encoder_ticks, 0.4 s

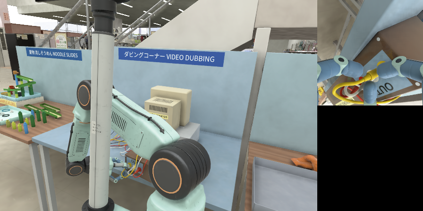R joints -77 65 98 -67 77 152, 259 361 35, 77 -49 -42, 48 0 88, 21, tips 0 -19 131, 16 9 131, -16 9 131. Torso joints 295. Base. Camera -411 -118 622, 87 40 -29, 43 -90 4
1168,2782,3162,1287,2928,3773,21,0,-19,131,16,9,131,-16,9,131,295,0,0,2048

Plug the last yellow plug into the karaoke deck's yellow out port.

1171,2780,3169,1284,2924,3776,22,0,-20,133,16,10,133,-17,10,133,295,0,0,2048
